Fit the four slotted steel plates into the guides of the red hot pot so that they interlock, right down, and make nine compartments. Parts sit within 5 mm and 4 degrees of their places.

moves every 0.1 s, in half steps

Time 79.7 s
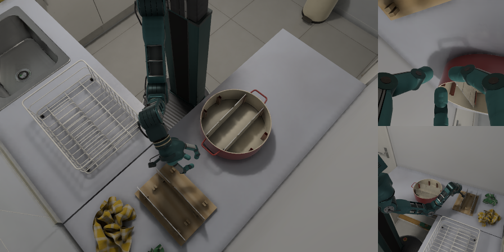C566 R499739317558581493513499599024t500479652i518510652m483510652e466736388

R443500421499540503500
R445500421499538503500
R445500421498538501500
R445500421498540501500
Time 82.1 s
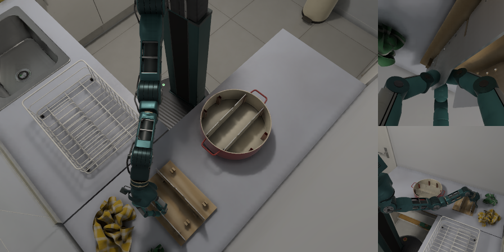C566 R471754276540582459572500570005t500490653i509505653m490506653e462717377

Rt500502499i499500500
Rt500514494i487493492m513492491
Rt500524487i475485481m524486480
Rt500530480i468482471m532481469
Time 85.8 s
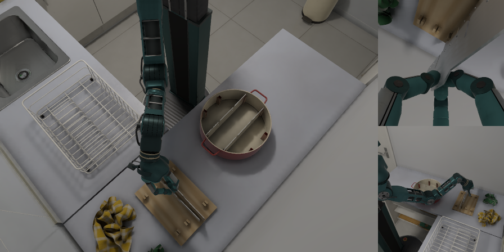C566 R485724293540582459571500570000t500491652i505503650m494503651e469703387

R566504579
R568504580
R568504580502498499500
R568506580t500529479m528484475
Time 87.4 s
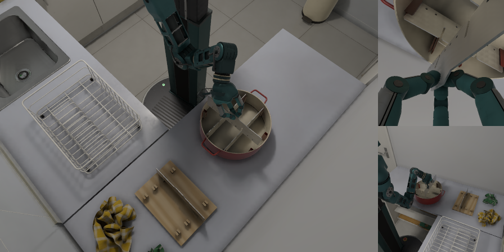C566 R543730363542582461570498572000t500491652i505503650m494503651e495728428

R560504569
R551504559
R537502544
R523500530
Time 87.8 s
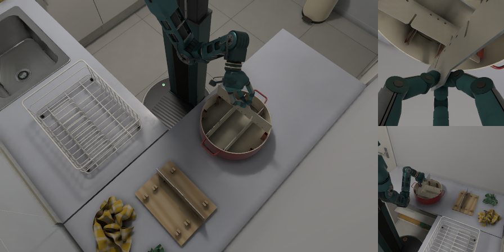C566 R553731374543582462569498572000t500491652i505503650m494503651e500728434

R510498515
R504498505499498498500
hold
Rm528484477
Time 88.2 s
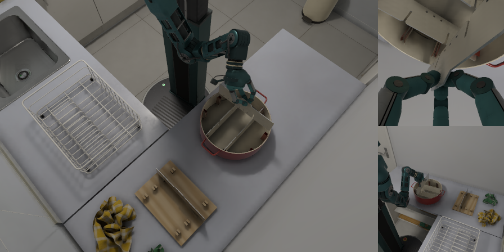C566 R555731376544582462569497573000t500491652i505503650m494503651e500728435

hold
hold
R500504500500500504500
R499512498500502506500
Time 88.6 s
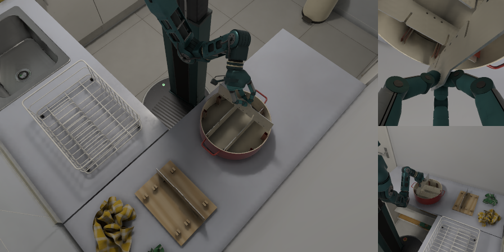C566 R554732375542582462569499572000t500491652i505503650m494503651e500728435

R500516500
R500518500
R501518504
R502518506
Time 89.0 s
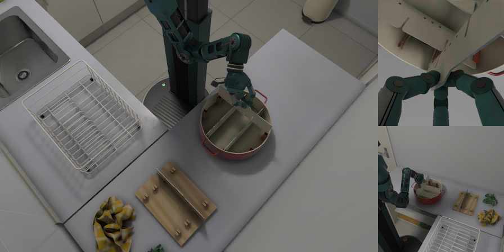C566 R555736376541583462569499572000t500491652i505503650m494503651e499729436

R505516507
R504516505
R501516504
R499516503
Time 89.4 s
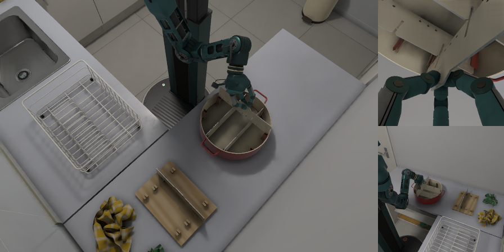C566 R556740376541583462570499572000t500491652i505503650m494503651e497730438

R498518501
R498522501
R500528500
R500534500
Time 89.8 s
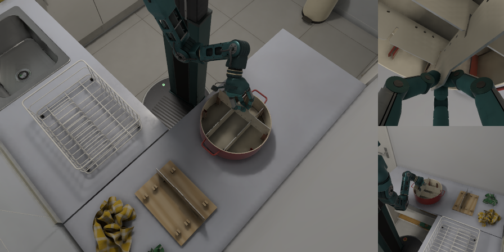C566 R556746376541583462569499572000t500491652i505503650m494503651e495731439

R498536501
R498534501
R499530503
R499526503
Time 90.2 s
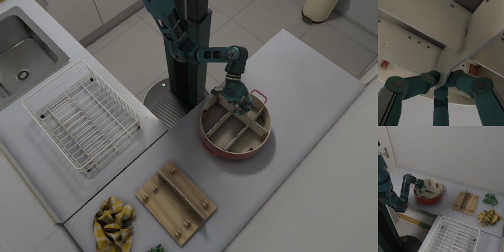C566 R555753376541583462570499572000t500491652i505503650m494503651e492733441

R500520500
R500512500
R500504500
R499502503
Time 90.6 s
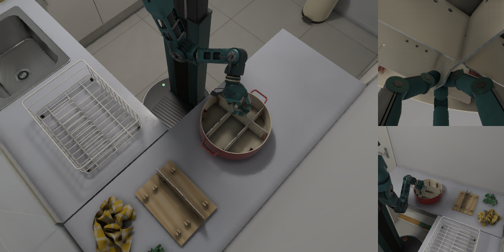C566 R556756376541583461569499572000t500491652i505503650m494503651e491733441

hold
Rt500530478m527485477
R500504500t500523485i477487482m521488484
R500502500t500508496i492495495m508496496
Rt500499500i501500500m499500500
R500500500t500499500
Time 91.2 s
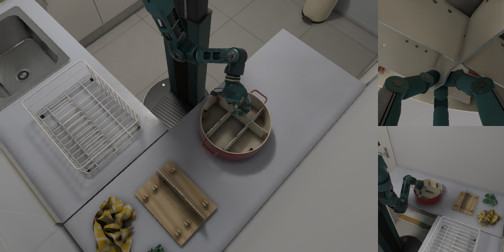C566 R555756377541583461570499572000t500490652i506503651m494504652e491733442

R500498500t500499500i501501500m499501500
R501494497t500499499i502501499m498501499
R501488497t500495499i505503500m494504500
R500474500t500491499i509505501m489506500
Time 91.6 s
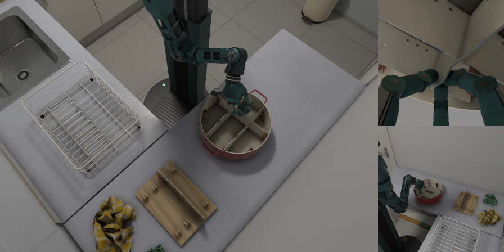C566 R556755376541583462569499572006t500486652i509505651m491505652e491733441

R497456499m491505501
R491438488t500496500
R479430474501500502500i503502501
R459442452
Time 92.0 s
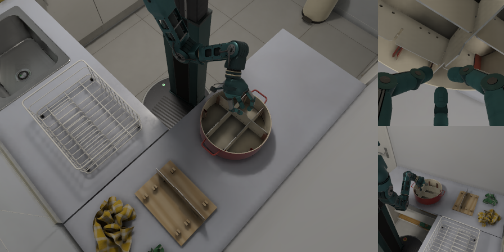C566 R554745375541583462569499572023t500479652i516509652m483510652e495731437

R442464430501500504500
R433484419
R433496417503502501500
R433502419503502503500
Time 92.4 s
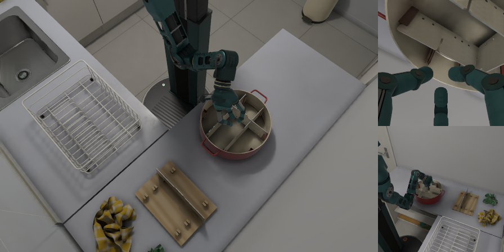C566 R540738357539584463570499572024t500479652i517510652m482510652e493729428

R433502419
R433500419501502504500
R432500420
R433500417501500502500
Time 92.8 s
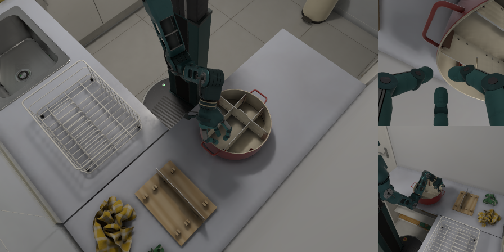C566 R525738339537586465570499571024t500479652i517510652m482510652e488726418

R433502417501500504500
R432500420501502504500
R432500420
R433500419501502502500
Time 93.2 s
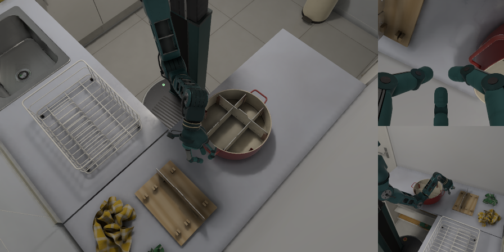C566 R510739321535587466570499571024t500479652i517510652m482510652e483721407

R433500419501502504500
R433500419501502504500
R434502421
R442510430501500502500
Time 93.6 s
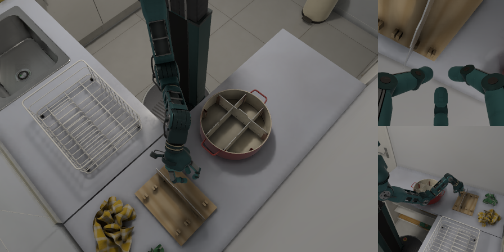C566 R496739303533588467571499571024t500479652i517510652m482510652e477711394

R451520442501500504500
R471526464
R487526484
R499518496
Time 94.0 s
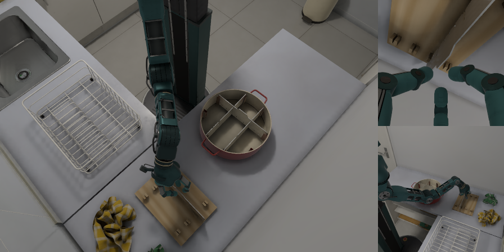C566 R489744294532589469571499571024t500479652i517510652m482510652e474705389

hold
hold
R500500500
R500502500t500502500i498499500m502499500
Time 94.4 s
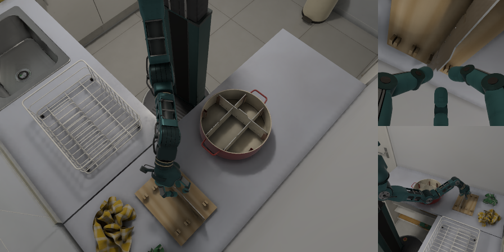C566 R489745294532589468571500571024t500479652i517510652m482510652e474705389

R502514499t500504500i496497500m504498500
R503528501500502500500
R503534501t500504500i495497500m504497500
R500530500t500504500i495497500m504497500
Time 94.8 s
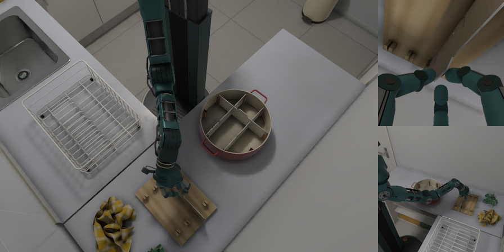C566 R489751294532589468571500570014t500484652i513507653m486508653e474706390

R500524500t500504500i495497500m504497500
R500516500t500504501i495497500m505497500
R500508500t500504501i495497500m505497500
Rt500505500i495497500m505497500
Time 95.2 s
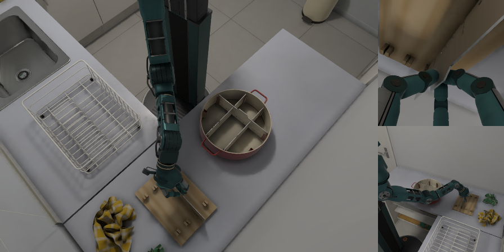C566 R489754294532589468571500570004t500488653i508504653m491505653e474706390

Rt500500499i499499499m505497499
Rt500507496i492495495m508495495
R500502500t500518490i479488484m520488485
Rt500527483i469482473m530483473
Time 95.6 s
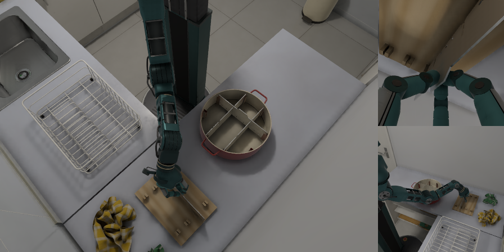C566 R489754294532589468571500570000t500490652i506503652m494504652e474706390

Rt500528481i467481469m531482470
hold
R500496500i468482470m531482471
R500484500
R500466500
R500442500
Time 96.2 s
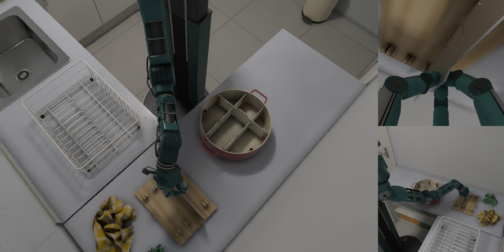C566 R489751293532589468572500570000t500491652i505503652m495503651e474706390

R501422502
R502404506
R507400512
R527422536
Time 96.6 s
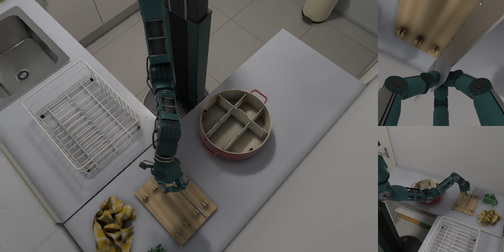C566 R490732295532589467572500570000t500491652i505503652m495503651e475703387

R551452564502498499500
R562482581
R566498586502498499500
R567508588
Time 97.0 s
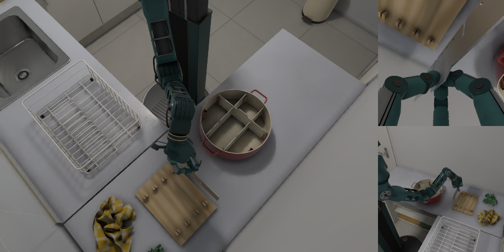C566 R502726311532589468571500571000t500491652i505503652m495503651e481710395

R567508588502498499500
R567508588
R567508588502498499500
R567508588503498497500
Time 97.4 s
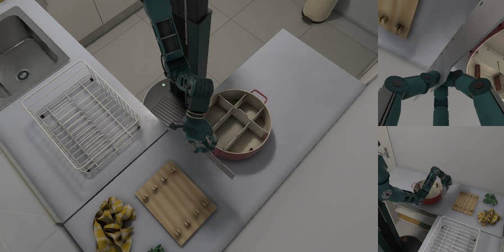C566 R515728327533589469570499571000t500491652i505503652m495503651e488718406

R567508588
R566508586
R565506584502498499500
R558504576
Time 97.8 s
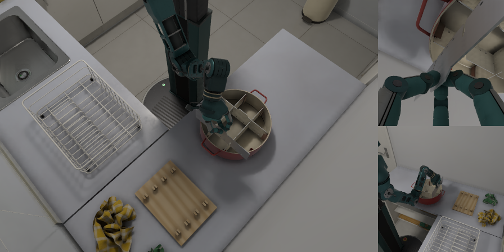C566 R531730348534589470569497572000t500491652i505503652m495503651e494723417

R549504564
R536504548
R524502534
R513500516502498499500
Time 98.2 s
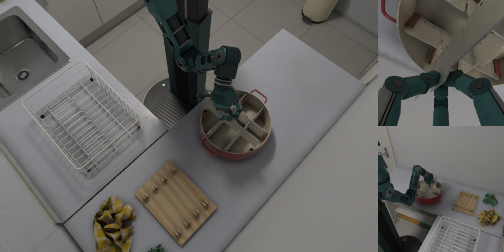C566 R540731360534589470569497572000t500491652i505503652m495503651e498725423

hold
hold
hold
R498496501
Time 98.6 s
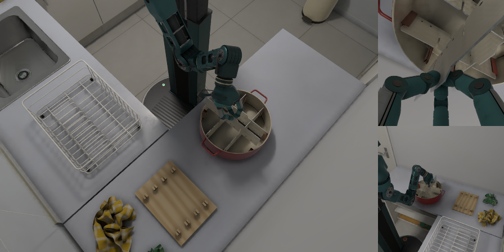C566 R540731360535589471569496573000t500491652i505503652m495503651e498724423

hold
R500500500499500503500
R499508498500500504500
R500514500500500504500
